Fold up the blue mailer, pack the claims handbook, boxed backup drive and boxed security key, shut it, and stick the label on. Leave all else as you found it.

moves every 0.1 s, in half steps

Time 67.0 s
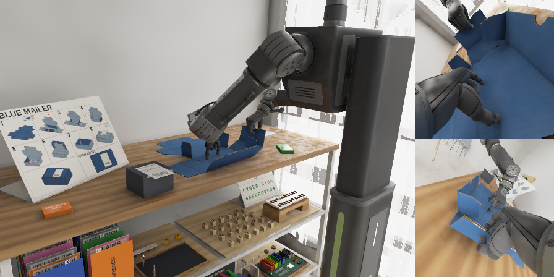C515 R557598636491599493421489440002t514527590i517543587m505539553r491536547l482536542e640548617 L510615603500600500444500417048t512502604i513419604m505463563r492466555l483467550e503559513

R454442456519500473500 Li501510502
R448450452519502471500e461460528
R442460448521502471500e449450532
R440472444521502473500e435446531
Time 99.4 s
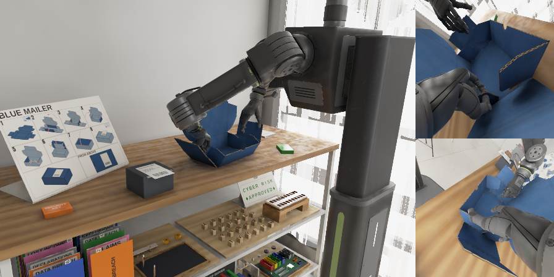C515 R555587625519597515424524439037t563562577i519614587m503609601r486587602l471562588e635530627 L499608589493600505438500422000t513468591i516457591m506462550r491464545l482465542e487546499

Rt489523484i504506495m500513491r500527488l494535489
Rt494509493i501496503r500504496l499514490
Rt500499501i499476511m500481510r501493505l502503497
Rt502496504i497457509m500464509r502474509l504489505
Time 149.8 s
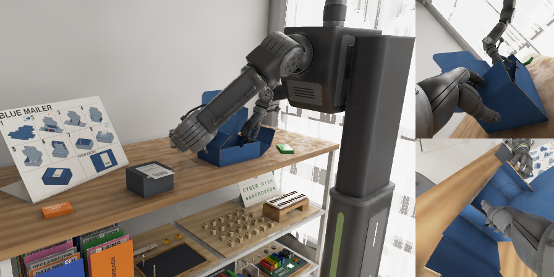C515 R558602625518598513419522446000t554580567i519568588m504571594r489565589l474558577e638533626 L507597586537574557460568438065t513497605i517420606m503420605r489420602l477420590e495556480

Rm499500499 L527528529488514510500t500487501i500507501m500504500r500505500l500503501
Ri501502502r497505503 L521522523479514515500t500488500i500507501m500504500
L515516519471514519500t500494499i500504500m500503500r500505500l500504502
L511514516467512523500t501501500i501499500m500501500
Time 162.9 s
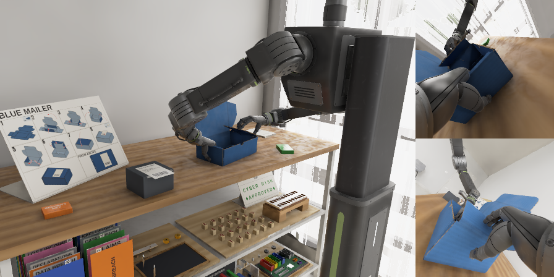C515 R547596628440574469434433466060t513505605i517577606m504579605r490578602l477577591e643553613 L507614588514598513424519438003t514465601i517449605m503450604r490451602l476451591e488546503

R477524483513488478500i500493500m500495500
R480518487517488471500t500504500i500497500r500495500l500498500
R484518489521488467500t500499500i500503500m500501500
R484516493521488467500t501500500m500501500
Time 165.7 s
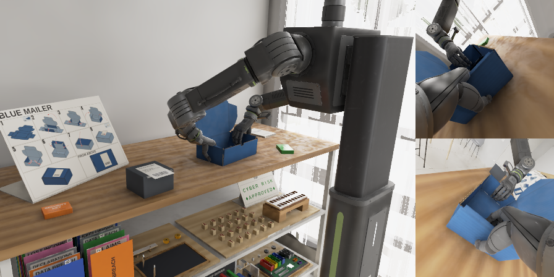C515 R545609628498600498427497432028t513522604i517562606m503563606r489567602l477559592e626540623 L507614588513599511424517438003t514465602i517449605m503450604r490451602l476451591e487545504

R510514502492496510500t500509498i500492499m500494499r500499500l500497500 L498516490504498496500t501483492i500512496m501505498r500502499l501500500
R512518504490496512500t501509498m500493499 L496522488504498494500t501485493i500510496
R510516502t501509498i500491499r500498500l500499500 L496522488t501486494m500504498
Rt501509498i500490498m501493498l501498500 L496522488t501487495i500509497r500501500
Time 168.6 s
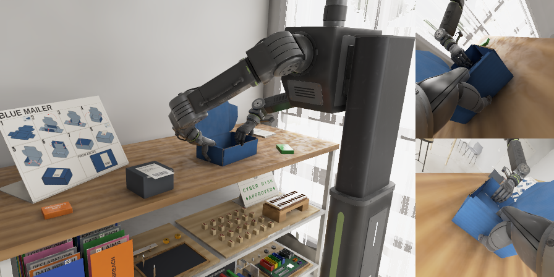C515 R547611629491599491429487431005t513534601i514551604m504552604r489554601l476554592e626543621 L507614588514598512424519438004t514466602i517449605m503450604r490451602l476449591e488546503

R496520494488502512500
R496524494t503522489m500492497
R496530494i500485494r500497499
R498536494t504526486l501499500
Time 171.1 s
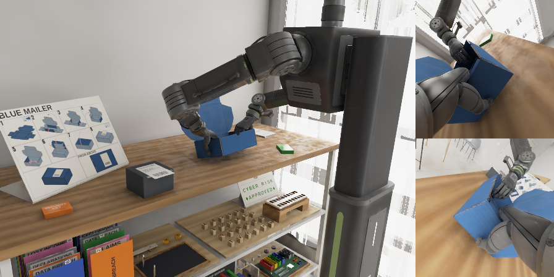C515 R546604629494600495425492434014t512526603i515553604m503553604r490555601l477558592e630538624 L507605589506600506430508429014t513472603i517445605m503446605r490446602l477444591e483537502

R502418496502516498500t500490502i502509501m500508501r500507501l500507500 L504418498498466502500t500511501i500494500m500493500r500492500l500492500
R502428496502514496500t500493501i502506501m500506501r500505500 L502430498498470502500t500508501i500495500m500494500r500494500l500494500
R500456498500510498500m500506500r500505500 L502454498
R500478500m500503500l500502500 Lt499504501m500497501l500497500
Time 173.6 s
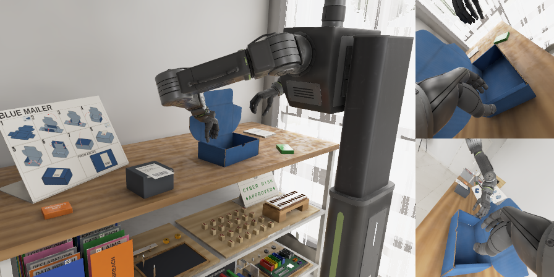C515 R559568611471595490410470468034t512516604i517563606m503563605r490563602l477565592e665521622 L508591589503600505445506417035t512484605i517437605m503437606r490436602l476435591e478529498

B500500499
B499498492
B497494480
B495490465
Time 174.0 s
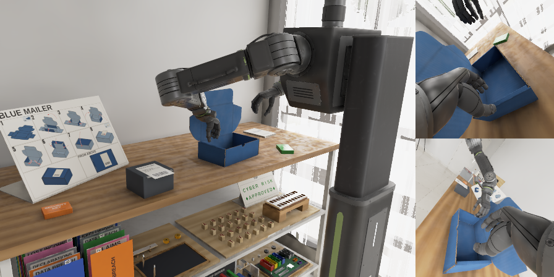C515 R562568612471595491409470470034t512516604i517563606m503563605r490563602l477565592e669521621 L510592591504600505443506418035t512484605i517437605m503437606r490436602l476435591e479529501

B494486451
B492483440
L504498500 B491481432
B490480427
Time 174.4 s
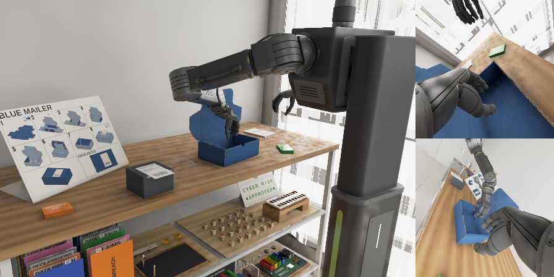C515 R588568619470595496406470486034t512516604i517563606m503563605r490563602l477565592e694521610 L533592607504600504430506429035t512484605i517437605m503437606r490436602l476435591e487529524

B489479425
B489479427
R500498496 B490481431
B492483439
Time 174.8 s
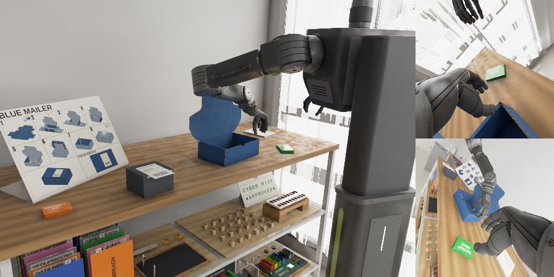C515 R622568621469595502405469506034t512516604i517563606m503563605r490563602l477565592e723521589 L566591621505600504416506446035t512484605i517437605m503437606r490436602l476435591e503529549

B493486450
B495489463
B497494477
B500498490
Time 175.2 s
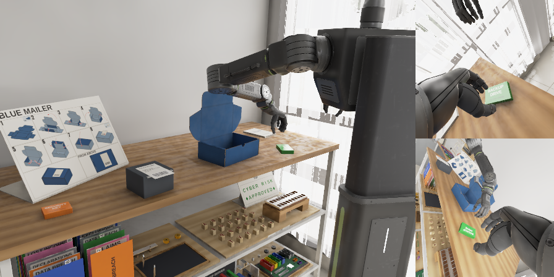C515 R640568619470595506406469517034t512516604i517563606m503563605r490563602l477565592e737521576 L585591626505600503410506456035t512484605i517437605m503437606r490436602l476435591e513529562

B502499489
B505497478
B509495462
B512493449
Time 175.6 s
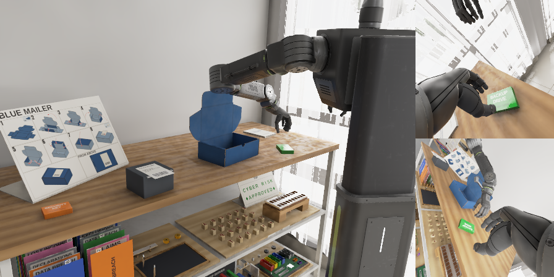C515 R647568620471595508408470523034t512516604i517563606m503563605r490563602l477565592e742521571 L592591630506600503408507462035t512484605i517437605m503437606r490436602l476435591e518529571

B514492439
B515491432
B516490427
B516490425
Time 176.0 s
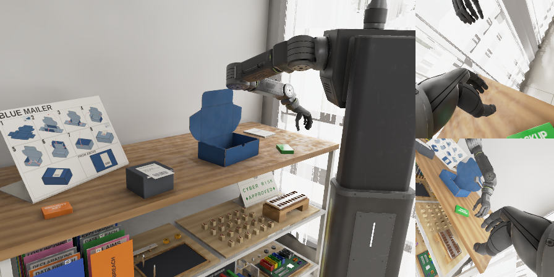C515 R672568621473595513414470541034t512516604i517563606m503563605r490563602l477565592e755521554 L620591641506600501402506480035t512484605i517437605m503437606r490436602l476435591e535529598

B516490427
B515491433
B513492441
B510494452
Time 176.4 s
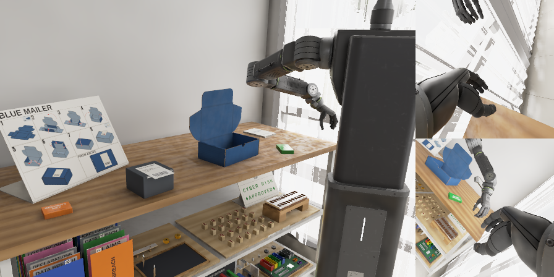C515 R697568616475595518424469557034t512516604i517563606m503563605r490563602l477565592e764521534 L650592646506600500400506500035t512484605i517437605m503437606r490436602l476435591e557529621

B507496466
B504498481
hold
hold
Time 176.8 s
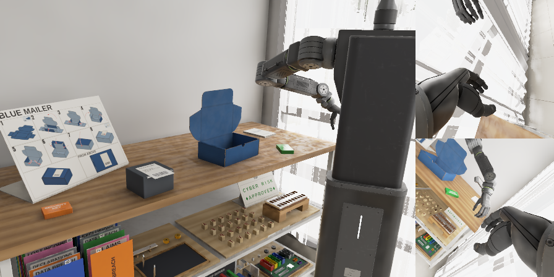C515 R704568613477595520428469562034t512516604i517563606m503563605r490563602l477565592e766521526 L659591646506600500400506507035t512484605i517437605m503437606r490436602l476435591e566529627

hold
hold
hold
hold
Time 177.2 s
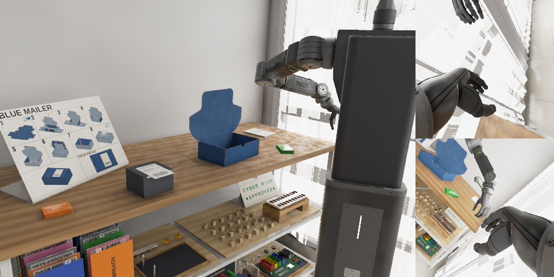C515 R704568613477595520428469562034t512516604i517563606m503563605r490563602l477565592e766521527 L659591646506600500400506507035t512484605i517437605m503437606r490436602l476435591e566529627

Lt500505501i501493501m500498500
Lt500519500i501478498m500486499r500493500l500497500
Lt499533495i500467493m500473496r499477498l499487498
Lt501537488i500463487m501461489r500466493l498474491
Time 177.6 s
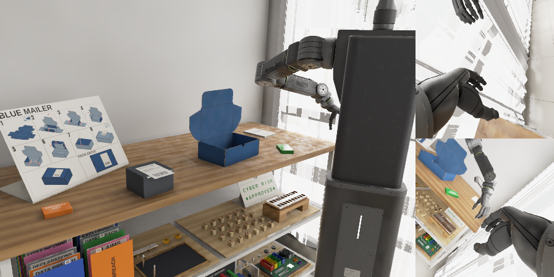C515 R704568613477595520428469562034t512516604i517563606m503563605r490563602l477565592e766521527 L659591646506600500400506507067t512501605i518418604m503424605r490429602l476431591e566529627

Lt499530485m501465486r500466489l498469484
Lt500517488i500484490r501477490l499474483
Lt501507494r500487493l500486489
Lt501503497i500497497r500491494l500493493
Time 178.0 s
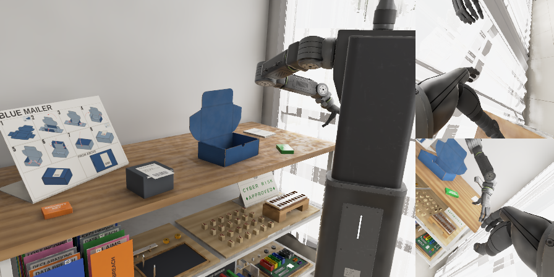C515 R704568613477595520428469562034t512516604i517563606m503563605r490563602l477565592e766521527 L659591646506600500400506507081t512530591i518391591m504390592r490394591l474398574e566529627

L494498502t501501499r500495497l500497496
L467486521502490500500
L434474543504478502500i500501501r500501500l500499499
L405474564504470504500m500501501r500501500
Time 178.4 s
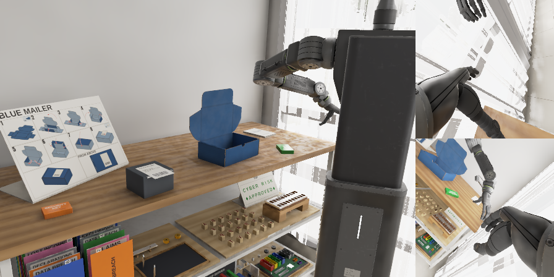C515 R704568613477595520428469562034t512516604i517563606m503563605r490563602l477565592e766521527 L655590650506600501400506502081t513531590i518390590m504390591r490389588l475397572e562527626

L391484574504468504500t500499501i500502501r500501501l500499499
L389494578504468504500t500497502i500502501
L387500578504468504500t500499501i500501501m500501501r500501501e451480474
L389502578504468504500t500498501i500501501e457478476
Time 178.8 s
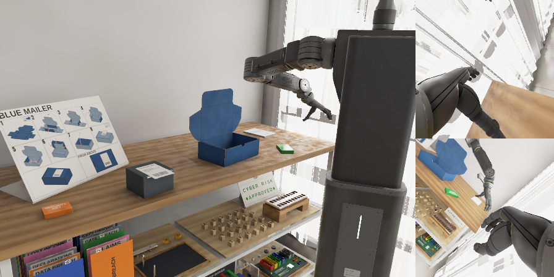C515 R704568613477595520428469562034t512516604i517563606m503563605r490563602l477565592e766521527 L636588663503600504402504483081t513529591i518392591m504391592r490390589l474396571e552524621

L389504578506468504500t499500500m500502501r500501501l500501501
L389506578506466504500t500498502i500502501
L387508578506466504500t500500501i500501501m500501501r500501501l500501501
L389510578506466504500t500498501i500501501
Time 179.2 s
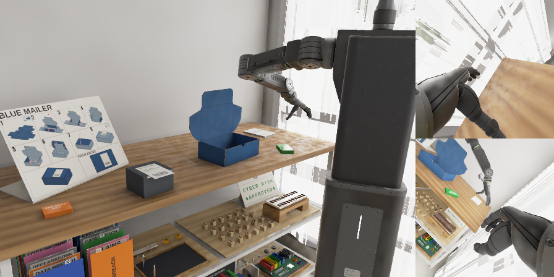C515 R704568613477595520428470562034t512516604i517563606m503563605r490563602l477565592e766521527 L617589678500600507407503463081t513528592i518394592m504392593r490391590l475397572e546521618

L389510578506468504500t499500500m500501501r500501501
L389512578506468504500t500498501i500502501l500500501
L389512578506468504500t500501500i500501500r500501501
L389512578506466504500t500499501i500502501m500501501l501501501e512506508
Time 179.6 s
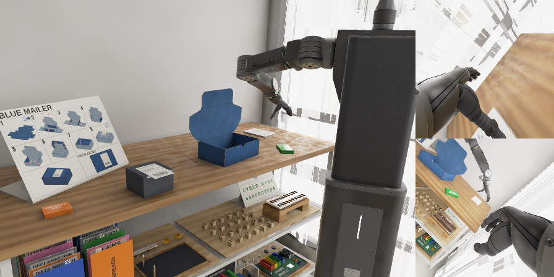C515 R704568613477595520428470562034t512516604i517563606m503563605r490563602l477565592e766521527 L597591692497600509416502446081t513527593i518395593m504393594r490392591l475397573e544522616

L391512578506466504500i500500501r500501501l501501501e521508517
L401510572506470504500t500497501
L416510561504474504500t500493504i500503502m500503501
L444508538504484504500t500501499i500500499m500501500
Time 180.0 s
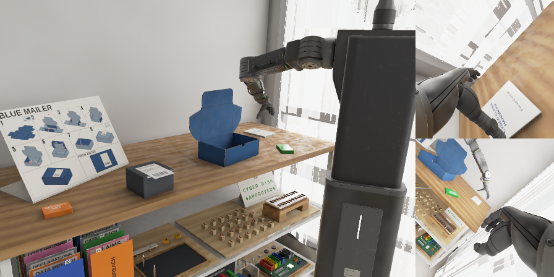C515 R704568613477595520428470562034t512516604i517563606m503563605r490563602l477565592e766521527 L580593705493599510427502432081t512525594i518396595m504394595r490393592l476399575e548524619

Lt500502499i500499499
L494500504m500499500
hold
hold
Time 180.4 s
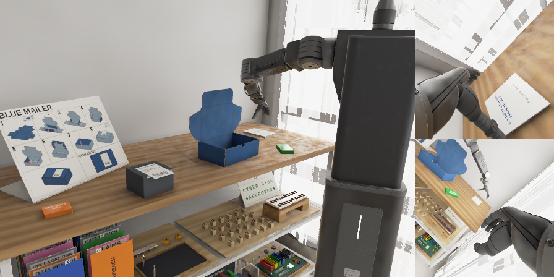C515 R704568613477595520428470562034t512516604i517563606m503563605r490563602l477565592e766521527 L576594708491599511429502429081t512526593i518394594m504394595r490393592l476399575e549525619

hold
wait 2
L500496496
hold
hold
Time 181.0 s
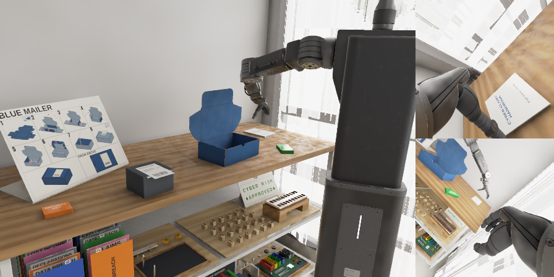C515 R704568613477595520428470562034t512516604i517563606m503563605r490563602l477565592e766521527 L576594708491599511429502429081t512526593i518394594m504394595r490393592l476399575e549525619

hold
hold
R500508498e500510502 L500506498e504508502
R500524498e500526502 L500522498e504524502
R500542498e500544502 L500542498e506542502
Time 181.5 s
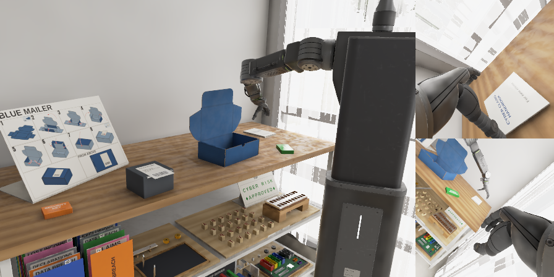C515 R704571613477595520428470562034t512516604i517563606m503563605r490563602l477565592e766523527 L576596708491599511429502429081t512526593i518394594m504394595r490393592l476399575e549526619

R500554498e500554502 L500554498e506554502
R500558498e500556502 L500558498e506558502
R500554498e500554502 L500552498500498500500e504556502
R500538498e500546502 L500538498e500546500
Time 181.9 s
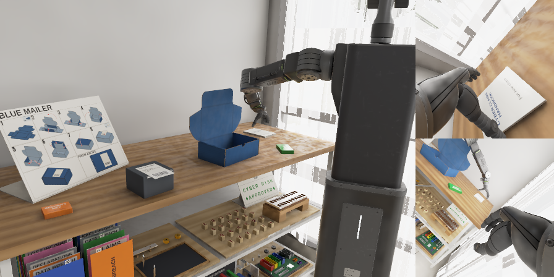C515 R704580613477595520428470562034t512516604i517563606m503563605r490563602l477565592e766532527 L576606708491599511430502429081t512526593i518394594m504394595r490393592l476399575e550535620

R500520498
hold
hold
hold
hold
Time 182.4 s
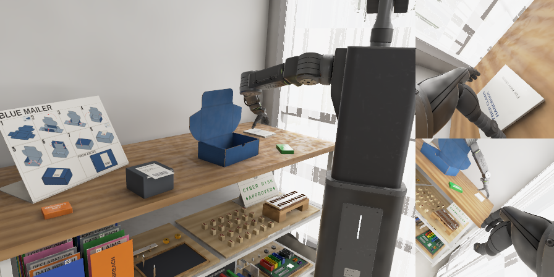C515 R704582613477595520428470562034t512516604i517563606m503563605r490563602l477565592e766535527 L576608708491599511430502429081t512526593i518394594m504394595r490393592l476399575e549538619

L502518498
L504536496
L504550496500502500500
L504548496
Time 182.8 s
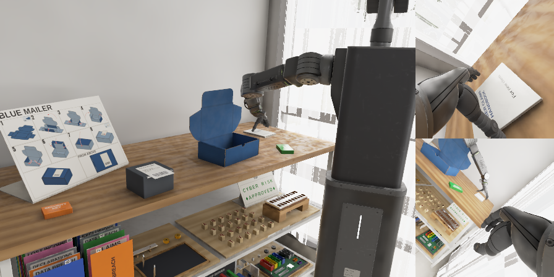C515 R704582613477595520428470562034t512516604i517563606m503563605r490563602l477565592e766535527 L577613708492599511430502429081t512526593i518394594m504394595r490393592l476399575e552541620

L500532498
L500516498
hold
hold
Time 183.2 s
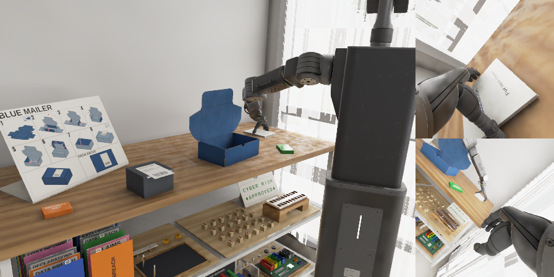C515 R704582613477595520428470562034t512516604i517563606m503563605r490563602l477565592e766535527 L577617708492599511429502430081t512526593i518394594m504394595r490393592l476399575e554544620

hold
Lt500498501i500503502m500503502r500504503l501503503
Lt500493505i500509506m500508506r500510506l501508507
Lt500489507i500512508m500512508r500514508l501511509
Lt500494505i500511507m500512507r500513508l500510508
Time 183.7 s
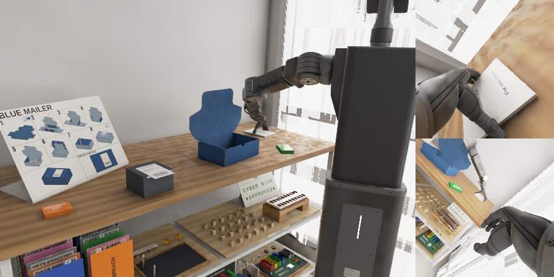C515 R704582613477595520428470562034t512516604i517563606m503563605r490563602l477565592e766535527 L577617708492599511429502429081t512523596i518401598m504400600r490402597l477407582e554544620

Lt501503498i500506504m500505502r500503502l499501500
Lt501499500i500501500m500500499
Lt500496501m500499498r500499499
R498498498 L498502496t500490505i500503501m500502501r500502501l500500501
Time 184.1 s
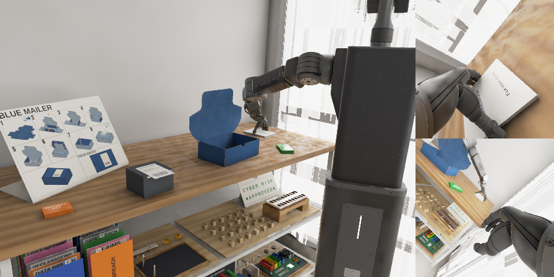C515 R704582613477595520428470562034t512516604i517563606m503563605r490563602l477565592e766535527 L577617708492599512429502430081t513523596i517403600m503402600r490405599l476409583e554544620

Lt499491504i500504502r500502501l500502502
Lt499492503i500506503m500505502r500504501
Lt499490503i500508503m500506502r500505502l500503502
Lt499490504i500509504m501507503
L500500498t499489504i500510504
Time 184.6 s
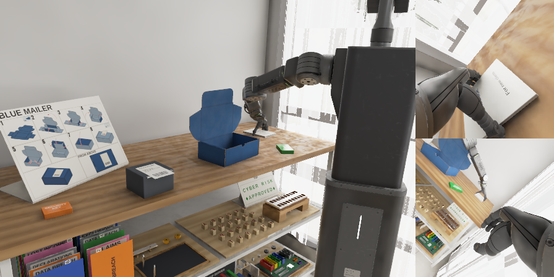C515 R704582613477595520428469562034t512516604i517563606m503563605r490563602l477565592e766535527 L577616708492599511429502429081t512519599i517403600m503403602r490405600l476412586e554544620

L500486498t499488504i500510504m501507502r500506502
L500468498t499486504r500506502
L500442498
L498418500
